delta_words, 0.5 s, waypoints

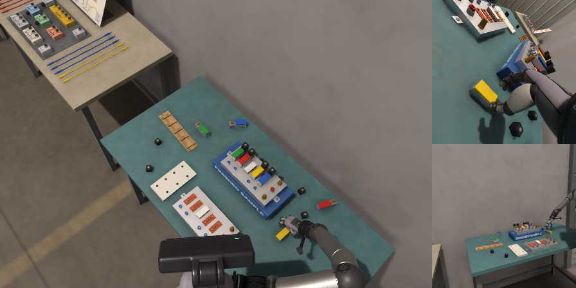R 348 1407 425, 0 100 0, -66 0 75, 37, tips 13 14 105, 20 64 105, 6 64 106, -8 34 55. Base. Camera 2323, 3 86 51, 100 -4 0

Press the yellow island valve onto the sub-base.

R left 1 down 32 away 1 cw 1 close 1t500500500i500500500m500500500r500500500 B500500500
